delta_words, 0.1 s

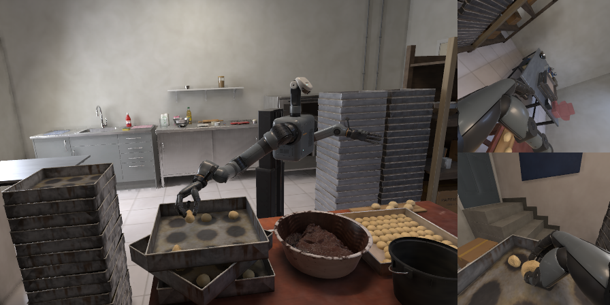R -173 475 1000, 13 75 -65, -95 -9 -30, 22, tips 17 27 124, 25 65 124, 6 67 125, -13 41 66. L 908 336 1727, 43 -2 -90, -84 -37 -40, 96, tips 17 13 122, 29 -106 123, 6 -107 125, -18 -107 121. Base. Camera 722, -1 23 97, 100 4 0

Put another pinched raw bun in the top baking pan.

R left 38 down 33 away 2 cw 2 close 2t500502499i500500500m500499499r500500499 L right 0 B500500500
